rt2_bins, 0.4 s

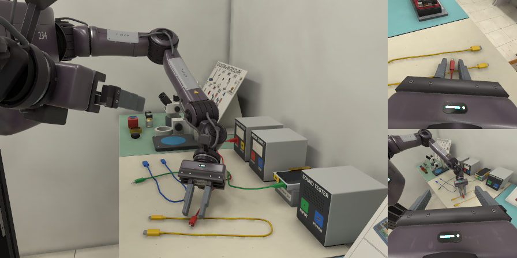R 396 -258 337, 20 92 -34, 97 -24 -7, 110. L 502 -38 28, -12 -79 -60, -99 15 0, 28. Base. Camera 590 -699 433, -13 95 -30, 99 13 0

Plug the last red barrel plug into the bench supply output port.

0 128 128 128 128 128 128 0 128 128 121 129 127 128 191 128 128 128
